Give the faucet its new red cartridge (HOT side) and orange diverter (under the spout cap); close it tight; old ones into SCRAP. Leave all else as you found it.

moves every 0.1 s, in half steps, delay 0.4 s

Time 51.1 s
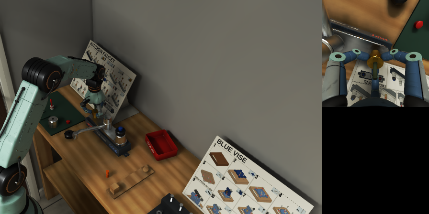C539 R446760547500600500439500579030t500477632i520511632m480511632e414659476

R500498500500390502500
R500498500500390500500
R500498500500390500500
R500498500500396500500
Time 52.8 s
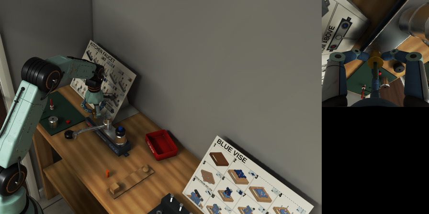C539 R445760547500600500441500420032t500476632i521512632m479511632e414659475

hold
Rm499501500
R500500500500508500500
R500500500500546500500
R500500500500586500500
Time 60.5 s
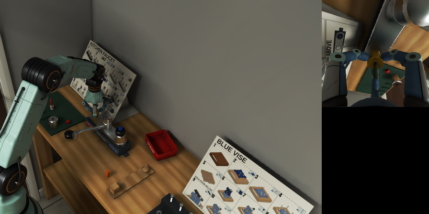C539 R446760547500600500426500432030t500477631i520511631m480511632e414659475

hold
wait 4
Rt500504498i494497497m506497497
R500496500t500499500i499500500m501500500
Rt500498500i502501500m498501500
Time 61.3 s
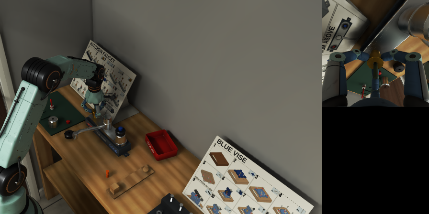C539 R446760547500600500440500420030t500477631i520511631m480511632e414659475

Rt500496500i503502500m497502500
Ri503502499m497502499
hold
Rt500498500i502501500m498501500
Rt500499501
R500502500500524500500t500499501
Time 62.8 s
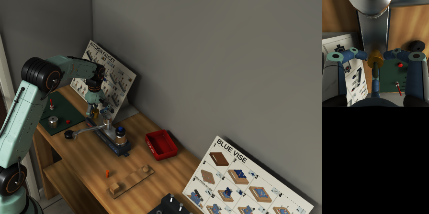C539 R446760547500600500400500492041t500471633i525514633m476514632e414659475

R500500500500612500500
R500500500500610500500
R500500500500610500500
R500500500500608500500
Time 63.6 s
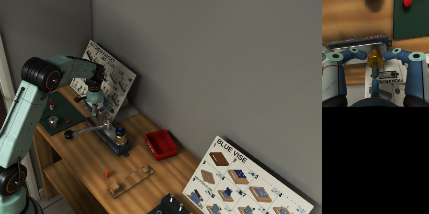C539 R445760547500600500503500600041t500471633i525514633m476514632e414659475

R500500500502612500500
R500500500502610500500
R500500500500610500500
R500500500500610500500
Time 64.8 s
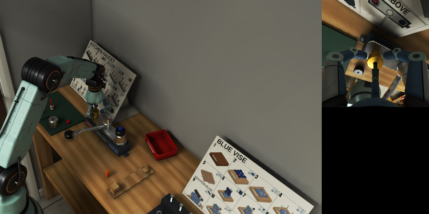C539 R446760547500600500558500418041t500471633i525514633m476514632e414659475

hold
hold
hold
hold
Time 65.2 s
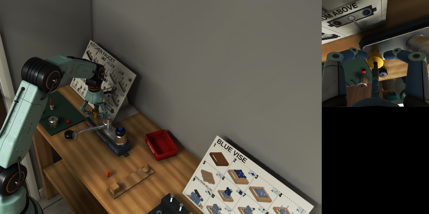C539 R445760547500600500486500401041t500471633i525514633m476514632e414659475

hold
R500502500
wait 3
Rt500506500i496498500m504498501
hold
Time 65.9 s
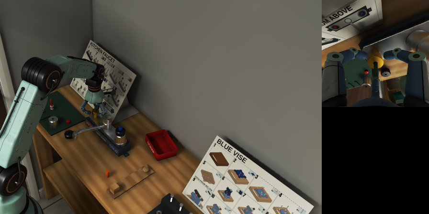C539 R445760547500600500482500402041t500471633i525514633m476514632e414659475

Ri496498500m504498500
Rt500498500i496498500m505497500
Ri499500500
Rt500502498i495497497m504497497
Rt500507497i491495494m509495494
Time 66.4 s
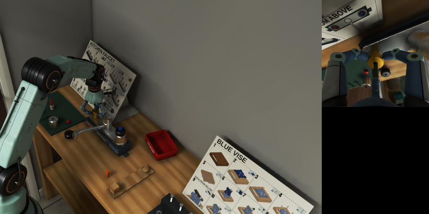C539 R445760547500600500482500402034t500476633i522513633m478513633e414659475

Rt500508496i489494493m510494493
R500498500500476500500t500505498i491495495m509495495
R500498500500432500500m509495495
R500498500500402500500
R500498500500392500500t500505497i491494495m510495494
R500498500500392500500t500506497i490494494m511495493
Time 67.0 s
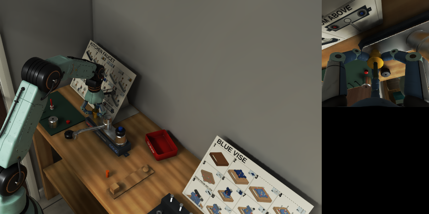C539 R445760547500600500482500402030t500477631i520512632m481511632e414659475

R500498500500392500500t500507496i488493493m513494492
R500496500500390500500t500508496i488493492
R500496500498392500500
R500496500498390500500
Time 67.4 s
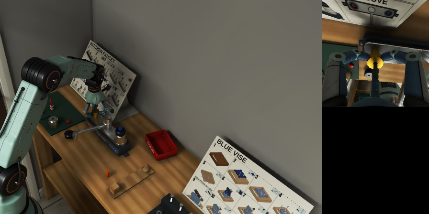C539 R445760547500600500545500411030t500477632i520512632m480511632e414659475

R500496500500392502500
R500496500500392502500
R498496500500392500500
R498496500500392500500
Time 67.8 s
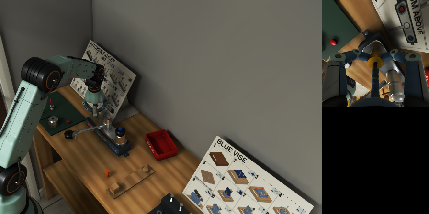C539 R446760547500600500596500472030t500477632i520512632m481511632e414659475

R500496500500390500500
R500494500500392500500
R498494500500392500500
R498494500500392500500
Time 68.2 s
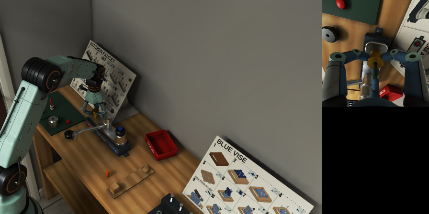C539 R446760547500600500586500551030t500477632i519512632m481511632e414659475

R500494500500390500500
R500494500500390500500
R500494500500392500500
R500494500500392500500
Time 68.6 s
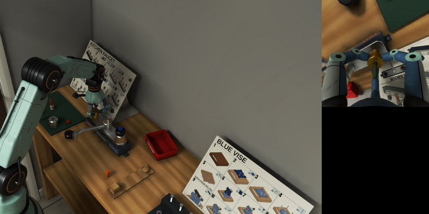C539 R446760547500600500521500598030t500477632i519512632m481511632e414659475

R500494498500390500500
R500494498500390500500
R500492500500392500500
R498494498498392500500
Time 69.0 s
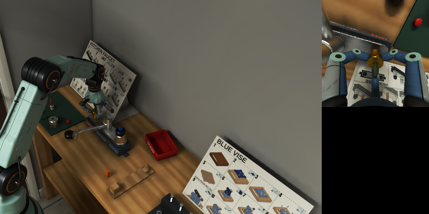C539 R446760547500600500442500582030t500477632i520512632m481511632e414659475

R498500500498392500500
R500502500500416500500
R500500500500460500500
R500498500500490500500
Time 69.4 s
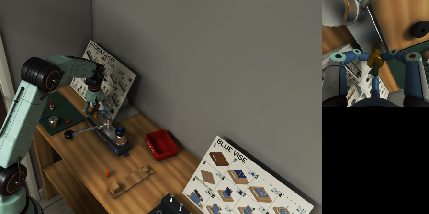C539 R446759547500600500401500512029t500477632i520511632m481511632e414658475

R500500500
hold
R500496500500504500500
R500486500500512500500
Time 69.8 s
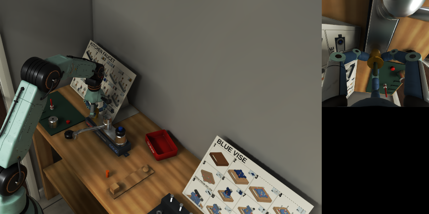C539 R445759547500600500410500456029t500477632i520511632m481511632e414658475

R500472500500522500500
R500458500500530500500
R500448500500534500500
R500442500500536500500
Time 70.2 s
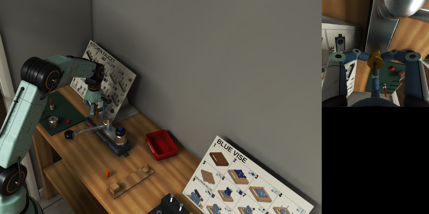C539 R445758547500600500410500456029t500477632i520511632m481511632e414658475

R496448502500536500500
R490458505500538500500
R479470511500536500500
R467478520500536500500
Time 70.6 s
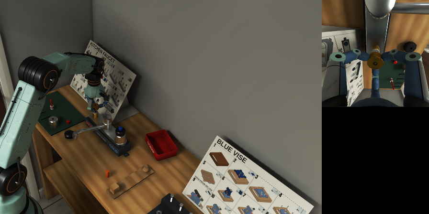C539 R445750547500600500403500476029t500477632i520511632m481511632e412656472

R454488529500536500500t500508495i487494493m513494493
R442498535500536500500
R434510540500536500500
R432520540500536500500
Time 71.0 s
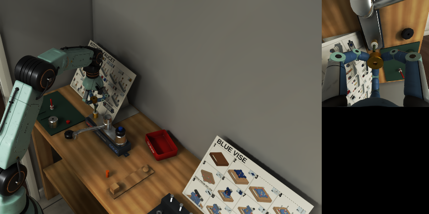C539 R443741548500600500400500503029t500477632i520511632m481511632e410654471

R434530540500536502500
R436542538500536502500
R444552533502536500500
R452560529502538500500
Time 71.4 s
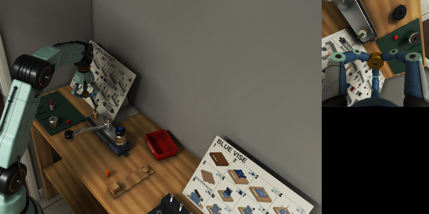C539 R431740555501600500405501531029t500477631i520512632m481512632e407656474

R459564524500536500500
R469564518500536500500
R481562511502536500500
R488556507502536500500
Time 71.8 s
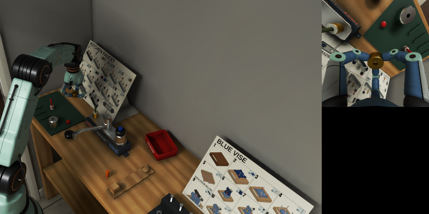C539 R417749563500600500417500556029t500477631i520512632m481512632e403660482

R492552504500536500500
R494546502500536500500
R498542502502536500500
R500536500502536500500
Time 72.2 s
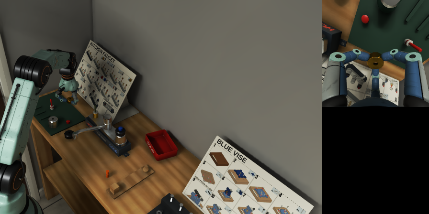C539 R410763568501600500436500577029t500477631i520512632m481512632e401665488

R500532498500532502500
R500522500500524500500
R500510500500516500500
R500504500
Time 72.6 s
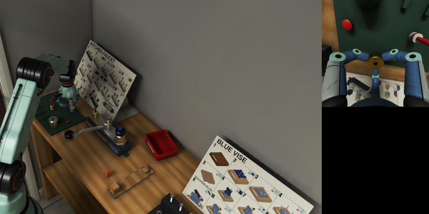C539 R409773568501600500459500591029t500477631i520512632m481512632e401669492

hold
R500500500
hold
Rt500504498i493497497m507497497
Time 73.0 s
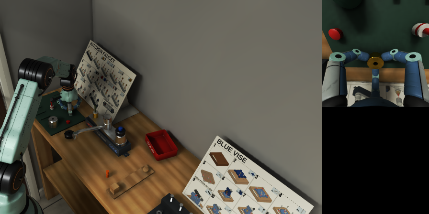C539 R409779568500600500478500597029t500477631i520512632m481512632e402671494

Rt500501500i499500500m501500500
Rt500498500i502501500m498501500
Rt500496500i503502500m497502500
Rt500495500i503502500m497502500
Rt500497500
Ri502501500m497501500
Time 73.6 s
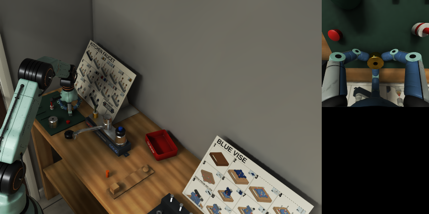C539 R409779568500600500478500598031t500477632i520512632m481512633e402672494

hold
Rt500499501
hold
R500496500
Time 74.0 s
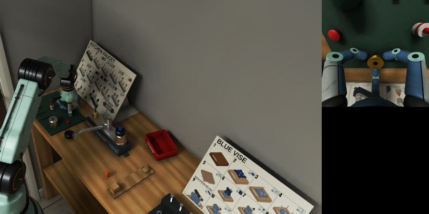C539 R409779568500600500478500598039t500472632i524514633m477514633e402672494

R500490500
R500478500
R500466500
R500450500
R502434498
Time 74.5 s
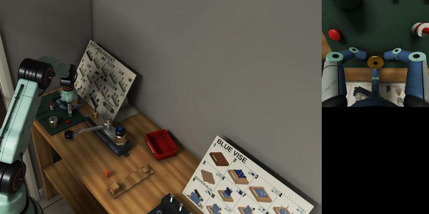C539 R409778568500600500478500598042t500471633i525515633m475514633e402671494

R504420498
R508412496
R512410493
R516412491
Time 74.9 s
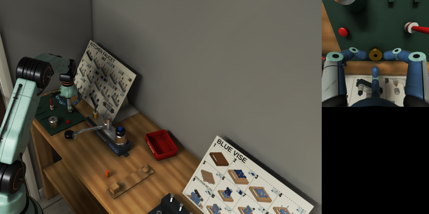C539 R409769568500600500478500598042t500471633i525515633m475514633e401669491

R516424491
R514440493
R512456493
R510472495
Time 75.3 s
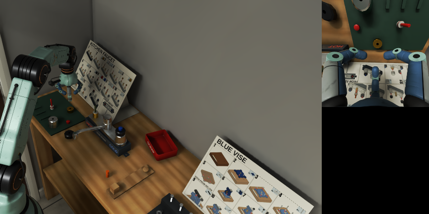C539 R411750567500600500478500597042t500471633i525515633m475514633e401662485

R506484498
hold
hold
hold
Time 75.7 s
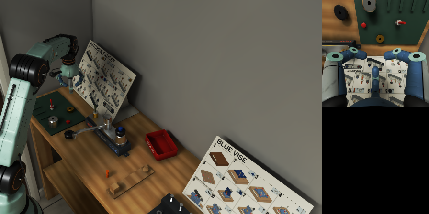C539 R414738565500600500478500597042t500471633i525515633m475514633e401659481

Rt500498502i502501502m498501502
Rt500487510i512506510m488507510
Rt500472514i529516515m472516515
Rt500459512i538521512m463522512
Rt500462504i533519504m467519504
Ri520512499m479512499
